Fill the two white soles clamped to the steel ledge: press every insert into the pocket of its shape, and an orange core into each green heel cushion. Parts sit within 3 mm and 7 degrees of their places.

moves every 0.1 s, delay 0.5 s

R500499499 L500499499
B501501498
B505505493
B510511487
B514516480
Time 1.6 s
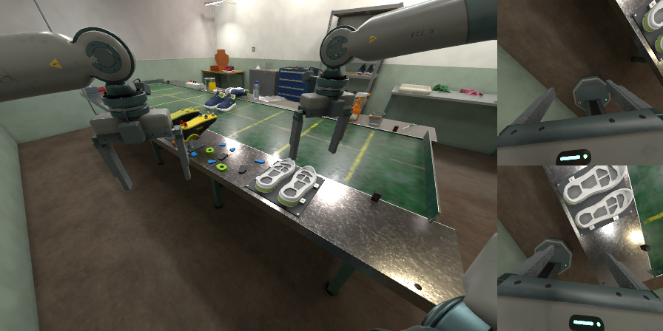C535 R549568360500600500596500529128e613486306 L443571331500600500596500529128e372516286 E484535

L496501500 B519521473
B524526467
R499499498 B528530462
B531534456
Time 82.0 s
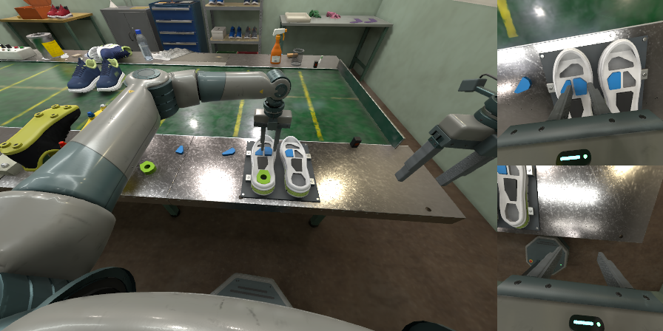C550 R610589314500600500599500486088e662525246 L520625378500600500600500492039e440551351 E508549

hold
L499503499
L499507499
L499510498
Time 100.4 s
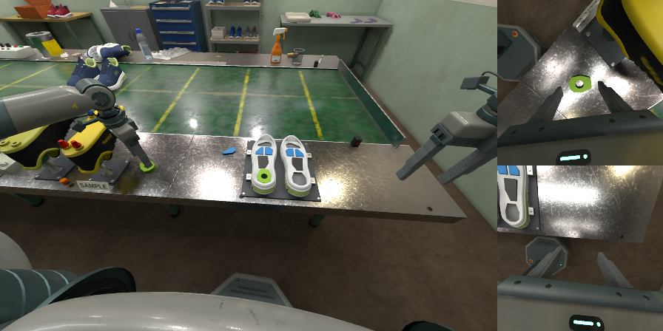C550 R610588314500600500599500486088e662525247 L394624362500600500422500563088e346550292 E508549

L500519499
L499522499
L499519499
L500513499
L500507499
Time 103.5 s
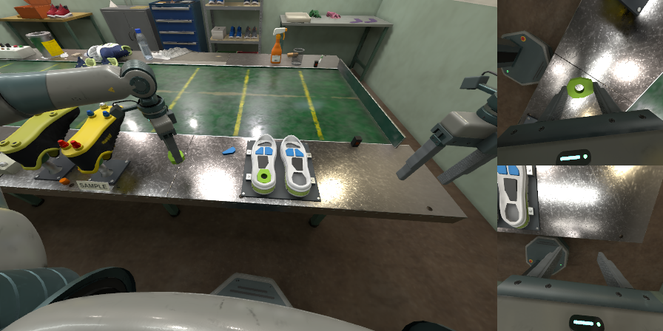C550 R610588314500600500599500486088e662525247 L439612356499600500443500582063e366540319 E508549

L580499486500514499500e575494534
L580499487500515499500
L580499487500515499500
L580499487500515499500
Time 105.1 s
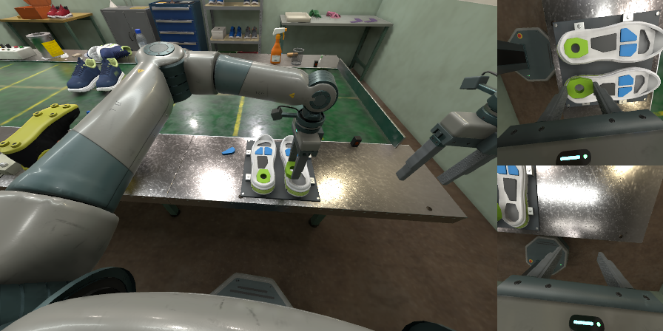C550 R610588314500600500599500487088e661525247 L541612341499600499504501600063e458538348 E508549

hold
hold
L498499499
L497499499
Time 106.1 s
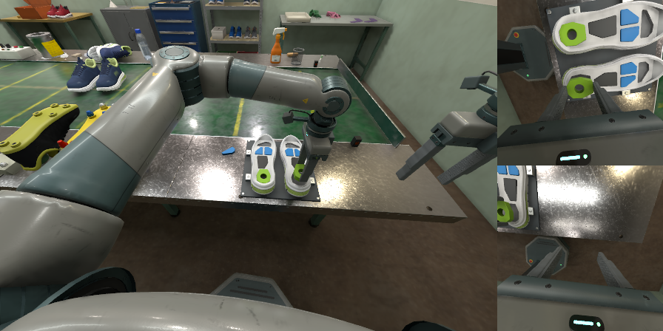C550 R610588314500600500599500486088e661525247 L545614340500600500507500600063e461539348 E508549

L499512500
L499513499
L499511499
L499509499
L499508499
L499508499
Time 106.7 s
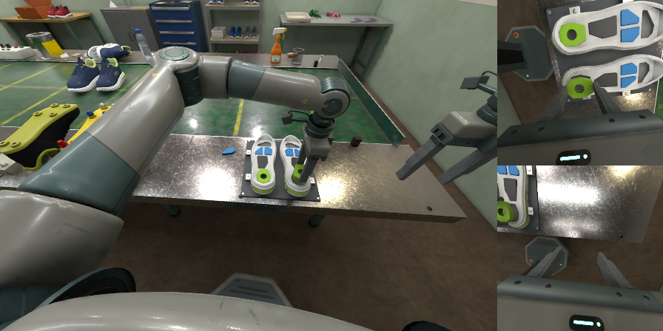C550 R610588314500600500599500486088e661525247 L545616340500600500507500600063e461541348 E508549

L499506499
hold
hold
L498502499500499500510
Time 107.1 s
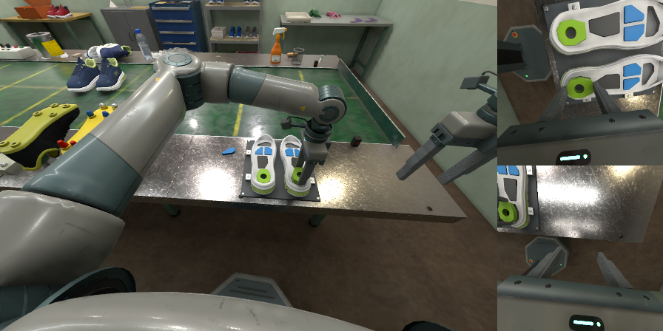C550 R610588314500600500599500486088e661525247 L545620340500600500507500600063e461543348 E508549

L498502499500499500507
hold
hold
L499497499
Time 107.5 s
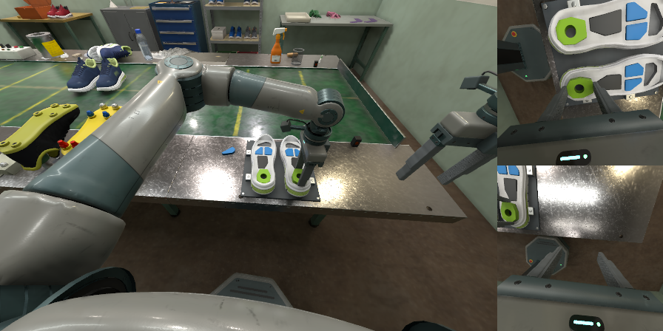C550 R610588314500600500599500487088e661525247 L545621340500600500507500600063e461544349 E508549

L499491499
L499486499
L499487498
hold
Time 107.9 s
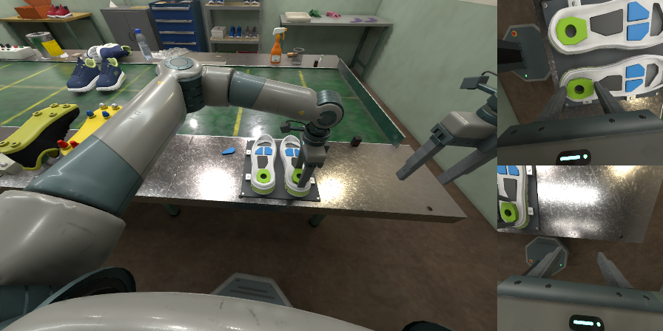C550 R610588314500600500599500486088e661525246 L545622340500600500506500600070e461544348 E508549

hold
hold
L499499498500500500460
hold
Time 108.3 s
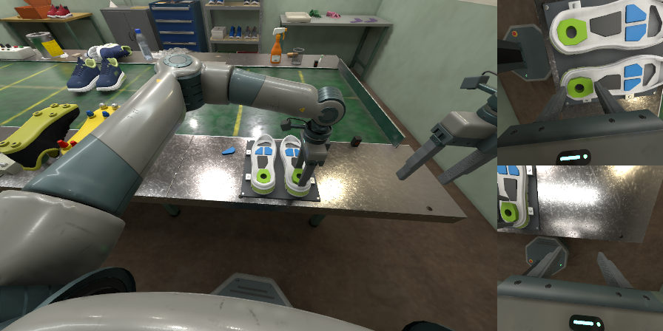C550 R610588314500600500599500487088e661525247 L545619340500600500506500600070e461542348 E508549

hold
hold
hold
L498503499
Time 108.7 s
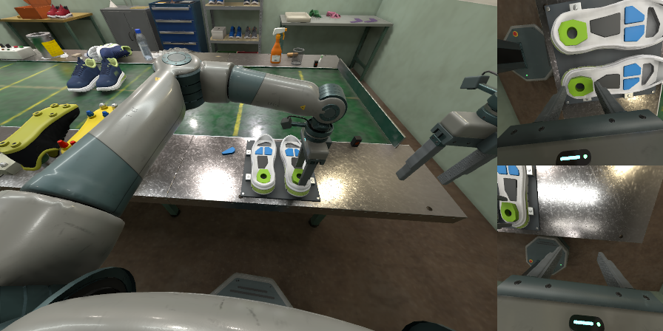C550 R610588314500600500599500486088e661525247 L545618340500600500506500600056e461542348 E508549

L498507499
L499512499
L499514500
L499518500
L499523500
L499528500
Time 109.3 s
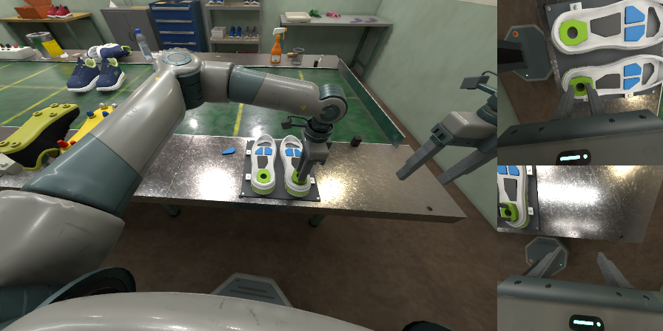C550 R610588314500600500599500486088e661525247 L545619340500600500506500600030e461542348 E508549

L499531500
L499529499
hold
L500500501499500500500
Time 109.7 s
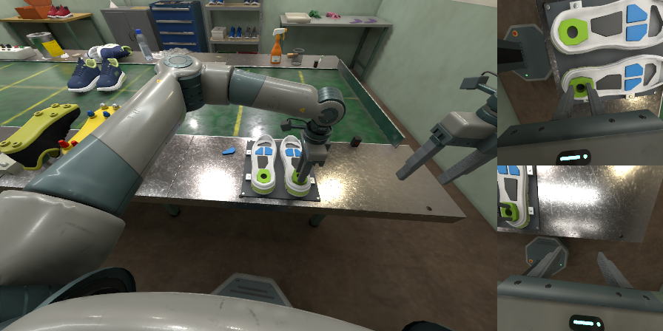C550 R610588314500600500599500487088e662525248 L546621340500600500506500600030e461544349 E508549

L500501502500500500500
hold
hold
R498498498
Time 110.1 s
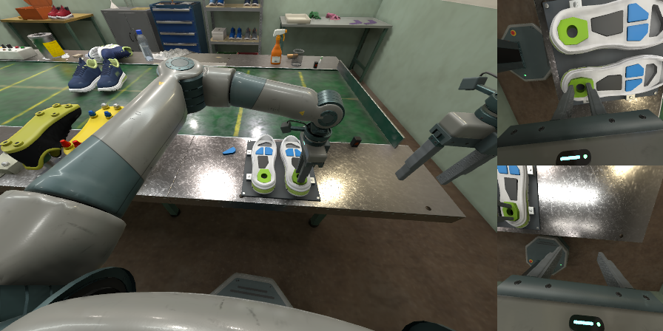C550 R610588315500600500599500486088e662525249 L546622341500600502506498600030e462545350 E508549

L500501500
L500501500499500499500
L500502499498501499500
L500506499
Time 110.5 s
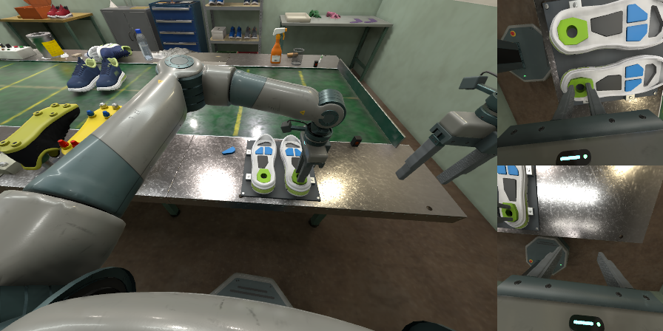C550 R610588314500600500599500487088e661525247 L545621340500600502506498600029e462543349 E508549

L500511499
L500517499499501500500
L500522499
L500527499
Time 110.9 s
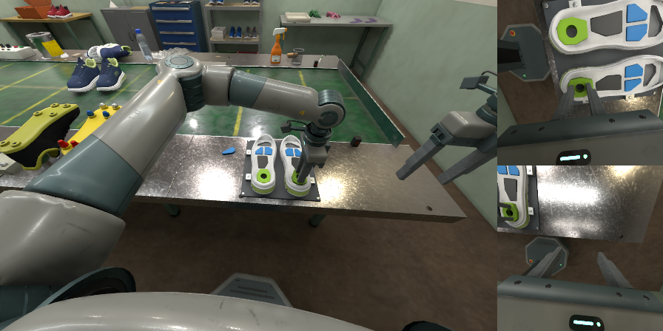C550 R610588314500600500599500487088e661525247 L545621340500600501506499600030e461544349 E508549

L499533499
L499535499
L500501502500500500500
hold
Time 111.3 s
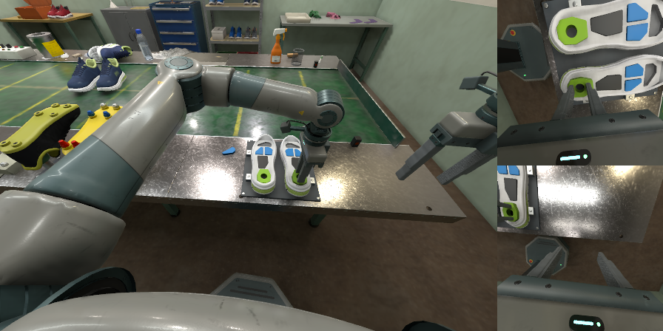C550 R610588314500600500599500487088e662525248 L546622341501600502506498600030e462544349 E508549

L500494502501500500500
hold
hold
L497490500500499499500
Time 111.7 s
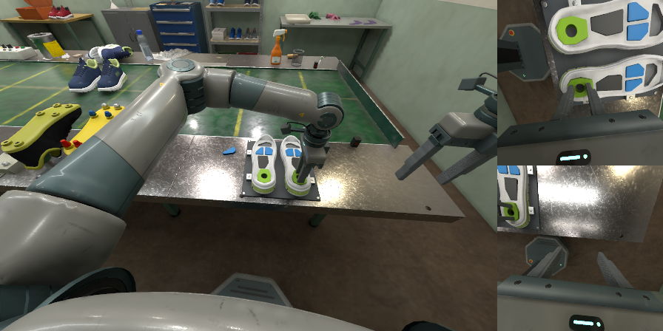C550 R610588315500600500599500486088e662525248 L546623341500600501506499600030e462546350 E508549

L492485501500498499500
L482480508500495499500
L472477517500492500510
L459482527500487500500
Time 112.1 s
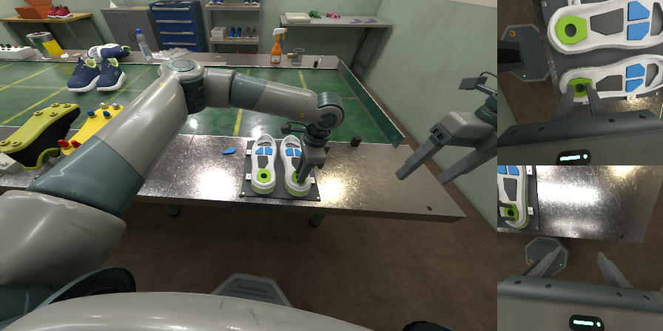C550 R610588314500600500599500486088e661525247 L546623341500600501506499600030e461544348 E508549

L447489535500483500514
L439495539499481500500
L435498541499480500500
L434499542499480500500
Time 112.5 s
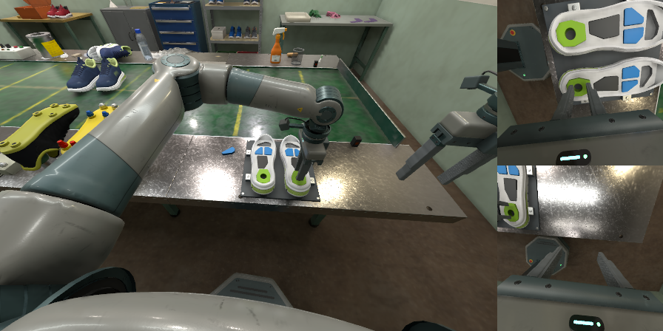C550 R610588314500600500599500487088e661525247 L542618343501600502503498600031e456541349 E508549

L435500542500479500500
L435500542500479500500e447500493
L435501542500479500500
L435504542500479500500
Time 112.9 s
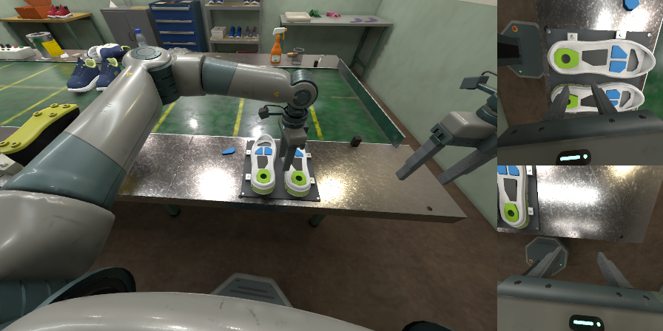C550 R610588314500600500599500486088e661525247 L526614354501600501484499599054e438540350 E508549

L437509541500480500500
L445519536500483500500
L455526529500486500500
L469525519500491500500
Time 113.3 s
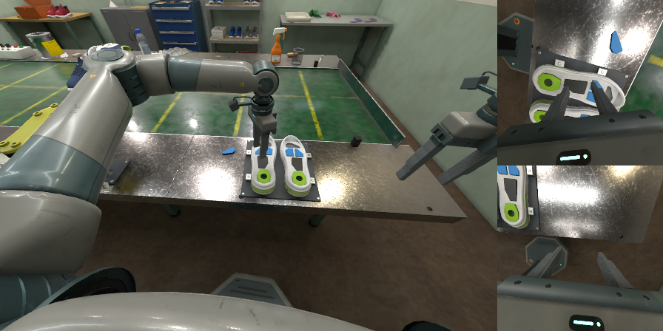C550 R610588314500600500599500486088e662525246 L504615368501600501461500592054e419540348 E508549

L481519511501494500500
L491510505
hold
L498501500
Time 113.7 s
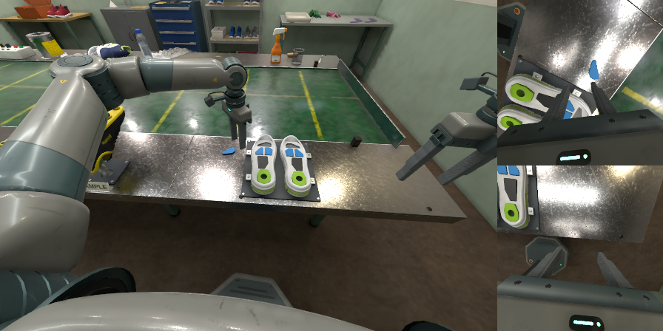C550 R610588314500600500599500487088e662525246 L485619381501600500442501581054e407544345 E508549

hold
hold
L499506499500500501500
L499513499
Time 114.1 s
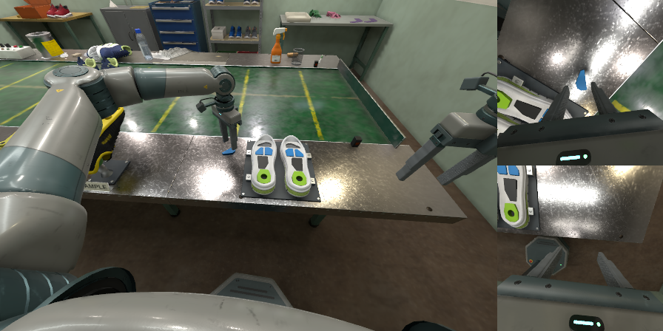C550 R610588314500600500599500486088e662525246 L479625385501600500436500577054e404547344 E508549

L499521499499500501500
L499524499
L499521499
L499515499
L499508499
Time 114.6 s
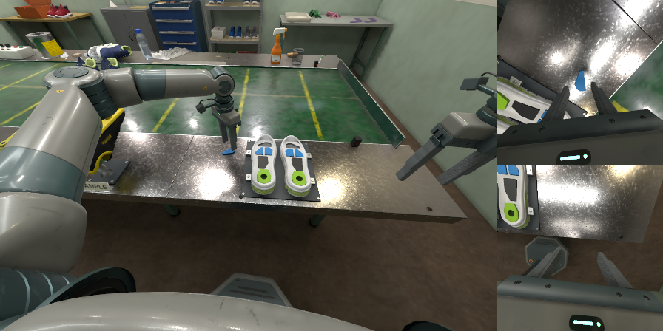C550 R610588314500600500599500486088e662525246 L479627386500600501436500577054e404548344 E508549

hold
hold
L499500499500501500464
L499499499
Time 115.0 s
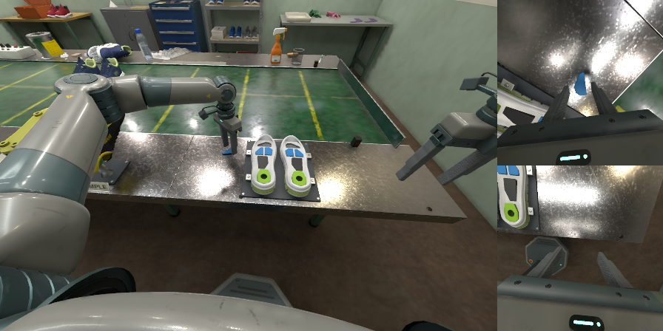C550 R610588314500600500599500486088e662525246 L479634386500600500436500577054e405552344 E508549

hold
hold
hold
hold
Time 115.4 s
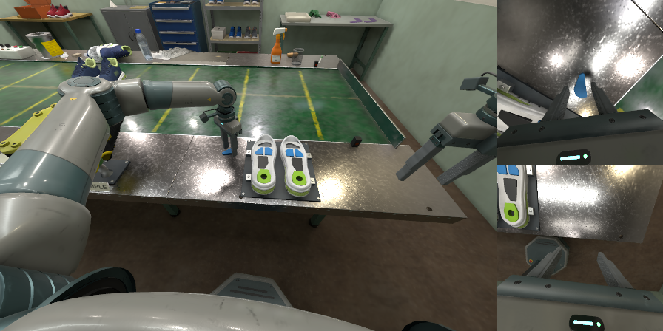C550 R610588314500600500599500487088e662525246 L479635386500600500436500577052e405553345 E508549

L499475499
L499454499500499500500e499475499
L501451499500498500500e501471499
L503464498500495500500e504479500
L511477499500488500500
L520482501500479500500
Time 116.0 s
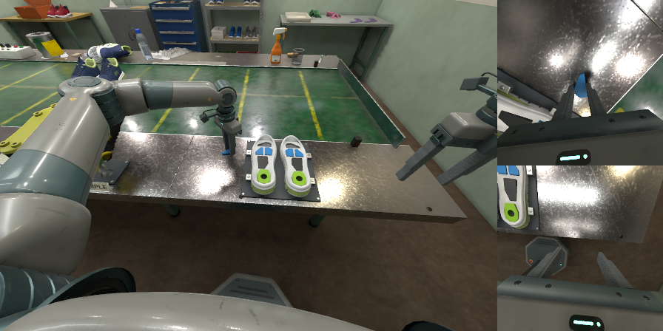C550 R610588314500600500599500486088e662525246 L478635386500600500437500578029e405552344 E508549

L531488501500469500500
L539493500500461500500
L545496500501455500500
L548498500501452500500
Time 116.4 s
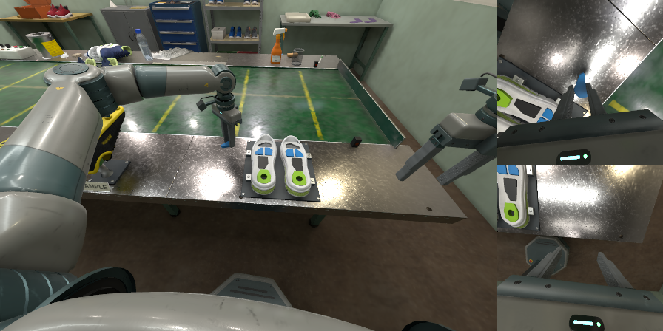C550 R610588314500600500599500486088e662525246 L479621386500600500434500575029e406544345 E508549

L549499501501451500500
L549499501501450500500
L549499501501450499500
L549499500501450499500
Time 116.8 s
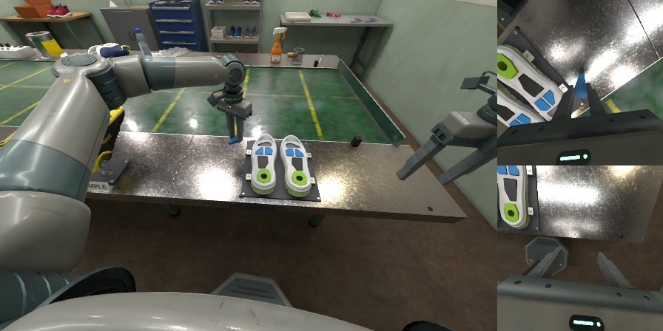C550 R610588314500600500599500486088e662525246 L490617386500600499412500547029e416542347 E508549

L549499500500450499500
L549499500500450500500
L549499501500450500500
L549499500501450500500
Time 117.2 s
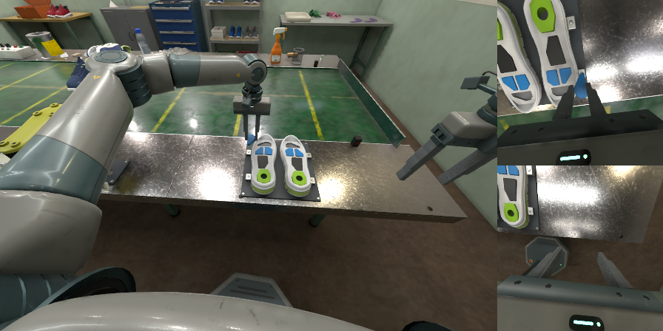C550 R610588314500600500599500486088e662525246 L506617387499600500400499492029e432541350 E508549

L548499500501450500500
L546499500501452500500
L540500500501458500500
L533501500501466499500
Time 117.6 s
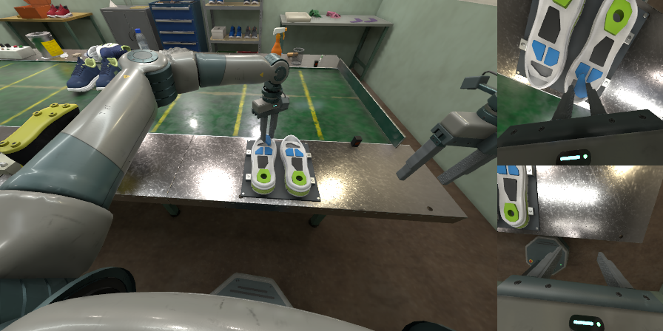C550 R610588314500600500599500487088e661525246 L523617387500600499421499439029e449541350 E508549

L522505500501477499500
L512507500500486499500
L505506499500493500500
hold
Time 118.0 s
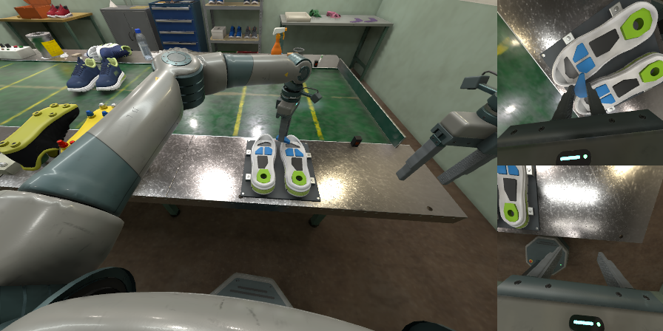C550 R610588314500600500599500487088e661525246 L539617388499600500466499406029e466542347 E508549

hold
hold
hold
L498499499
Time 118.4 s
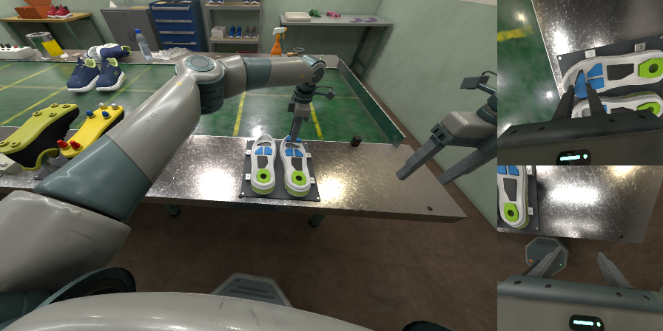C550 R610588314500600500599500487088e661525247 L546619388500600500491500400029e473544345 E508549

hold
hold
L498499499
hold
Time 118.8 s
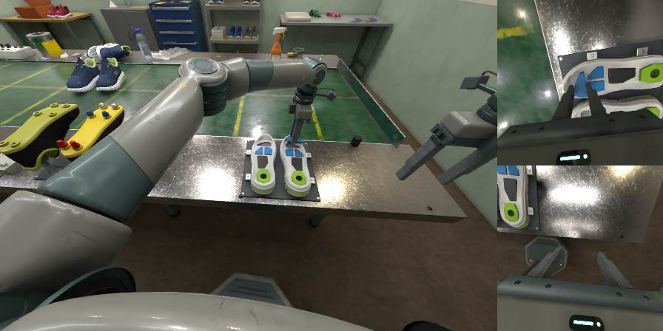C550 R610588314500600500599500486088e661525246 L547620388500600500493500400029e473544345 E508549

hold
L498503498502500499500
L498507498504500499500
L498511498505500499500e496501502
L498512498
L499510499
L498508499
L499507499
L499506499501500500500
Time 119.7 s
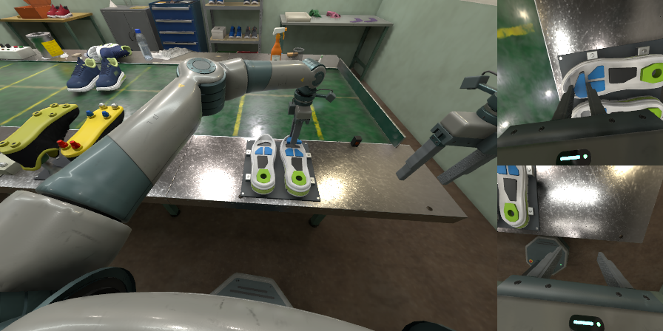C550 R610588314500600500599500487088e661525246 L547622388500600503493503400029e471544346 E508549

hold
hold
hold
hold
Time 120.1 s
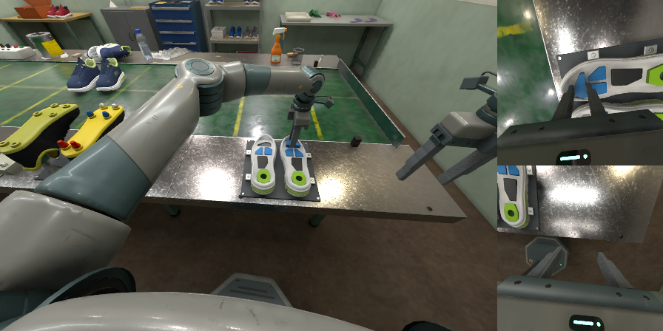C550 R610588314500600500599500487088e661525246 L547625388500600505493505400029e471545346 E508549

L498500499500500500510
L498499499500500500505
hold
hold
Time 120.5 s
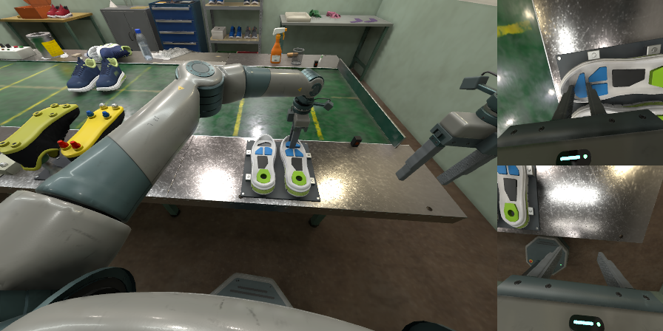C550 R610588314500600500599500487088e661525247 L547626388500600505493505400029e471546346 E508549

hold
L499493499
L499488499500500500500
L500487499498500500500
L501492498495500500500
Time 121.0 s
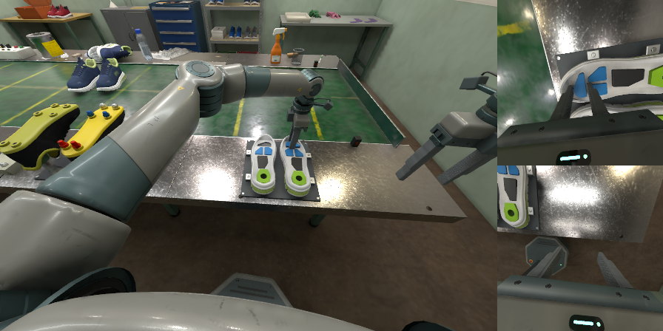C550 R610588314500600500599500486088e661525247 L547626388500600505493505400034e471546346 E508549

L501497497495500500500
hold
hold
L499499498500500500466
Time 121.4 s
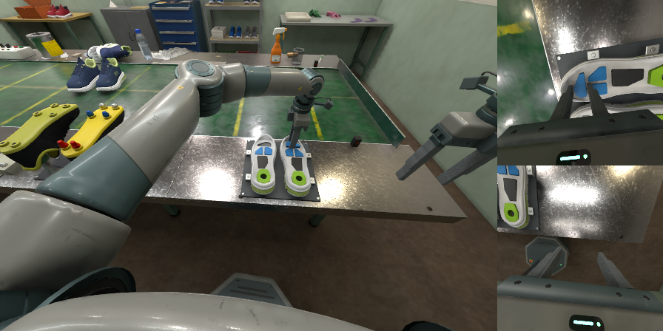C550 R610588314500600500599500487088e661525246 L546624388500600505493505400034e471544346 E508549

L498499499
hold
hold
L499500499
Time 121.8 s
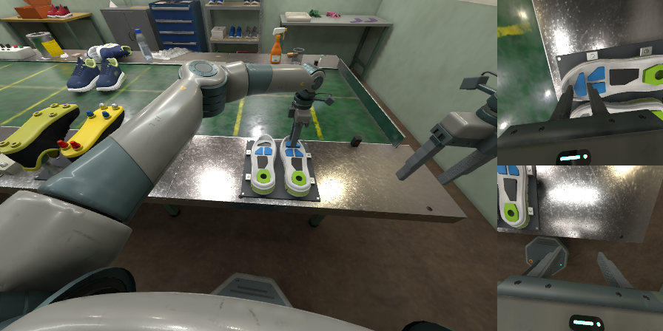C550 R610588314500600500599500487088e661525246 L547623388500600500493500400034e473545345 E508549

L499503499
L499507498
L499510499
L499512499
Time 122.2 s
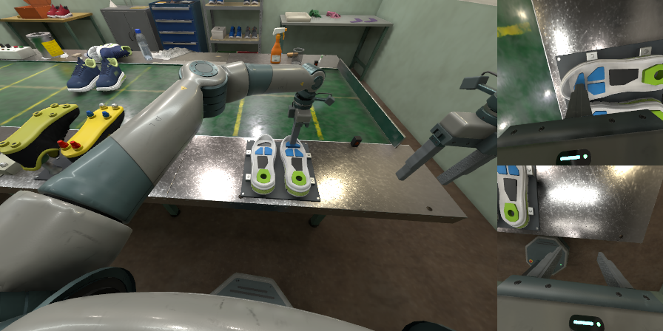C550 R610588314500600500599500487088e661525246 L547623388500600500493500400000e473545345 E508549

L498513498
L498515498
L498516498
L498520498
L498521498
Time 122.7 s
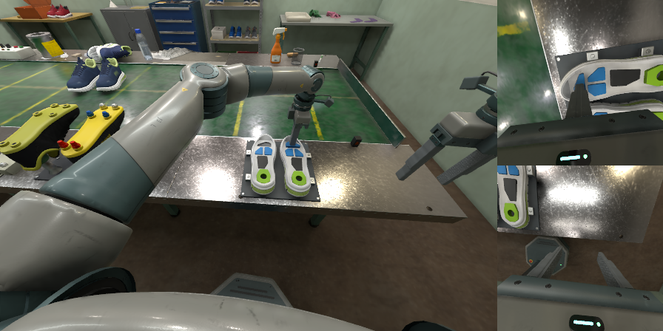C550 R610588314500600500599500486088e661525247 L547625388500600500493500400000e473547345 E508549

hold
hold
L498509498
L498498498
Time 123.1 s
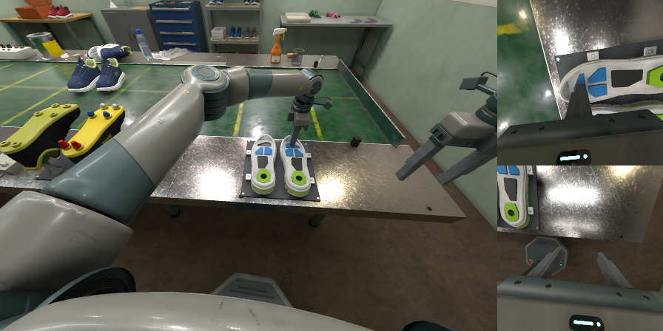C550 R610588314500600500599500486088e661525248 L547627389500600501493501400000e474548346 E508549

L498493498
L498488498
L497474498
L495460497
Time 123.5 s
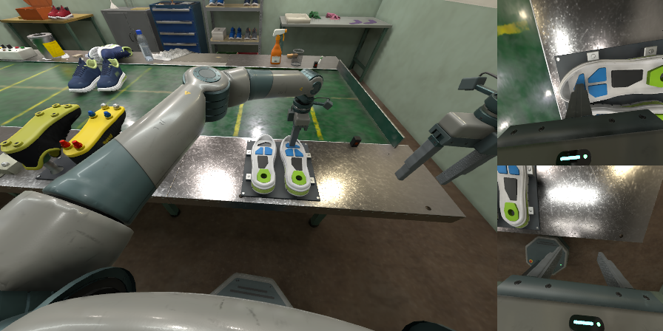C550 R610588315500600500599500486088e662525248 L548627389500600501493501400000e475548347 E508549

L486448498
L474441499
L455436500
L438434499
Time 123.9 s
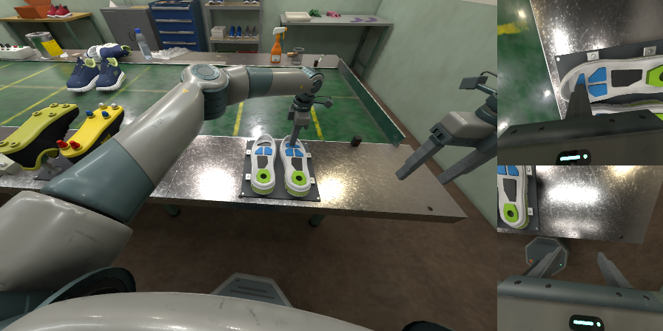C550 R610588314500600500599500487088e661525246 L547625387500600500493500400000e473545345 E508549

L425434499
L418437498499500500517
L415447498
L414460498499500500519
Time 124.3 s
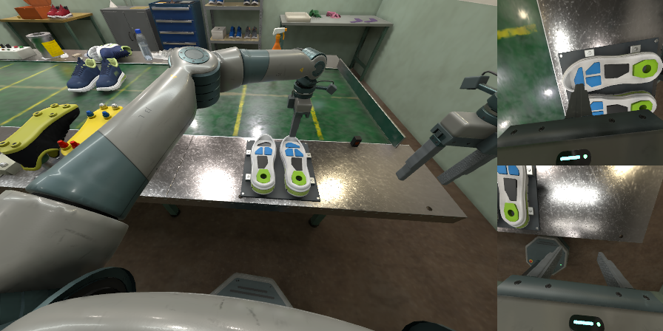C550 R610588314500600500599500487088e661525247 L542608388500600500493500400000e464534346 E508549

L413476498
L412488498499500500509
L413495498
L413498498499500501510
